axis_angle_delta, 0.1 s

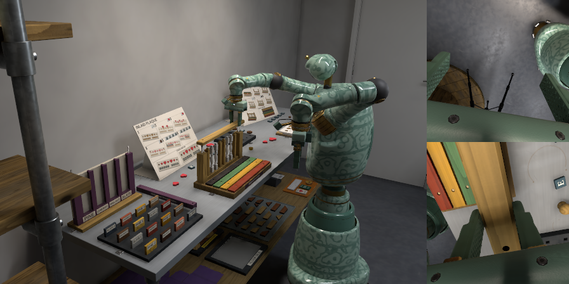R 533 77 239, -1 -1 -100, 97 -26 0, 35. L 176 564 275, 0 1 -100, 0 -100 -1, 110. Base. Camera 109 1929 839, 26 -90 -35, -96 -28 0

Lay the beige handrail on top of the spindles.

right position: 0.3 -0.1 -0.5; rotation: 0.52 -0.85 -0.07 0.4; gripper: 2.5
left position: 0.0 0.0 0.0
base: 0.0 0.0 0.0
